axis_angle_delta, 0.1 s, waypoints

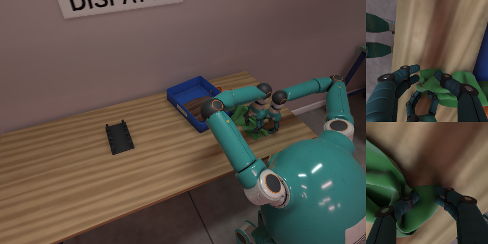R 374 -214 17, 0 0 -100, -89 -45 0, 29, tips 0 -24 145, 12 23 146, -12 23 147. L 380 -63 121, 0 0 -100, 100 2 0, 29, tips 0 24 145, 12 -22 147, -12 -22 147. Base. Camera -80 674 977, 57 -39 -72, -55 -84 1

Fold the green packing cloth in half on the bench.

right position: 0.0 0.1 -0.3; rotation: 0.11 -0.15 -0.98 0.5; gripper: 2.3; thumb: 0.0 0.4 0.0; index: 0.0 -0.4 0.0; middle: 0.0 -0.4 0.0
left position: 0.0 0.0 0.1; rotation: 0.52 -0.85 -0.06 0.4; gripper: 2.9; index: 0.0 0.0 0.0; middle: 0.0 0.0 0.0
base: 0.0 -0.1 0.0
